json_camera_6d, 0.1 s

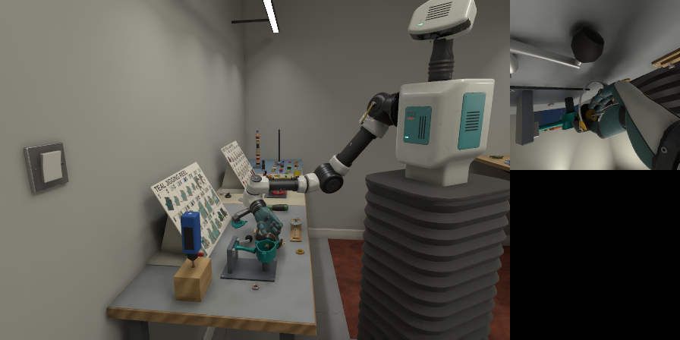R 44 228 983, -1 16 -99, 65 75 12, 19, tips 13 30 124, 24 62 125, 6 64 125, -10 40 58, -21 40 53. Base. Camera 1300, -2 -98 -21
{"arm": {"position": [0.044, 0.228, 0.983], "rotation": [-0.760, 0.639, 0.114, 0.649, 0.752, 0.116], "gripper": 0.019, "thumb": [0.013, 0.030, 0.124], "index": [0.024, 0.062, 0.125], "middle": [0.006, 0.064, 0.125], "ring": [-0.010, 0.040, 0.058], "little": [-0.021, 0.040, 0.053]}, "base": [0.000, 0.000, 0.000]}

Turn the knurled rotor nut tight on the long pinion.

{"arm": {"position": [0.044, 0.228, 0.982], "rotation": [-0.866, 0.490, 0.096, 0.500, 0.851, 0.159], "gripper": 0.024, "thumb": [0.013, 0.026, 0.124], "index": [0.024, 0.065, 0.125], "middle": [0.007, 0.066, 0.125], "ring": [-0.010, 0.040, 0.059], "little": [-0.021, 0.040, 0.054]}, "base": [0.000, 0.000, 0.000]}
